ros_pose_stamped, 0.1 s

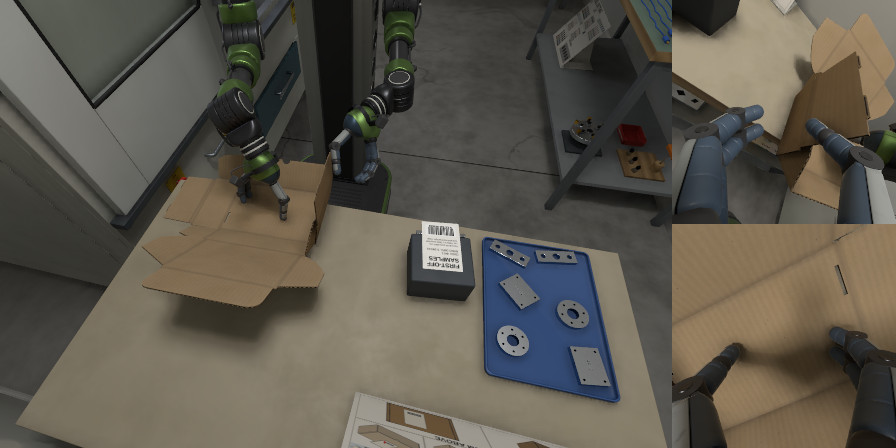R 557 -28 820, 20 -9 -97, -31 -95 3, 99, tips 0 -58 145, 12 57 147, -12 58 146. L 478 174 896, 83 -8 -55, 27 -81 52, 46, tips 0 33 146, 12 -30 147, -12 -30 146. Base. Camera 1015 299 1472, -55 -17 -82, -24 97 -4
right_pose: {position: {x: 0.5573, y: -0.0276, z: 0.8198}, orientation: {x: 0.982, y: -0.152, z: 0.108, w: 0.030}}
right_gripper: {position: 0.0989}
right_thumb: {thumb_x: 0.0000, thumb_y: -0.0583, thumb_z: 0.1450}
right_index: {index_x: 0.0115, index_y: 0.0568, index_z: 0.1468}
right_middle: {middle_x: -0.0115, middle_y: 0.0584, middle_z: 0.1459}
left_pose: {position: {x: 0.4778, y: 0.1739, z: 0.8963}, orientation: {x: 0.842, y: 0.253, z: 0.441, w: 0.179}}
left_gripper: {position: 0.0460}
left_thumb: {thumb_x: 0.0000, thumb_y: 0.0329, thumb_z: 0.1459}
left_index: {index_x: 0.0115, index_y: -0.0304, index_z: 0.1466}
left_middle: {middle_x: -0.0115, middle_y: -0.0300, middle_z: 0.1464}
base: {forward: 0.0000, left: 0.0000, turn_left: 0.000}

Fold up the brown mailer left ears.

right_pose: {position: {x: 0.5550, y: -0.0287, z: 0.8122}, orientation: {x: 0.983, y: -0.149, z: 0.105, w: 0.032}}
right_gripper: {position: 0.0984}
right_thumb: {thumb_x: 0.0000, thumb_y: -0.0578, thumb_z: 0.1455}
right_index: {index_x: 0.0115, index_y: 0.0572, index_z: 0.1468}
right_middle: {middle_x: -0.0115, middle_y: 0.0562, middle_z: 0.1467}
left_pose: {position: {x: 0.4684, y: 0.2026, z: 0.8772}, orientation: {x: 0.818, y: 0.293, z: 0.478, w: 0.126}}
left_gripper: {position: 0.0454}
left_thumb: {thumb_x: 0.0000, thumb_y: 0.0319, thumb_z: 0.1449}
left_index: {index_x: 0.0115, index_y: -0.0305, index_z: 0.1466}
left_middle: {middle_x: -0.0115, middle_y: -0.0299, middle_z: 0.1467}
base: {forward: -0.0002, left: 0.0000, turn_left: 0.000}
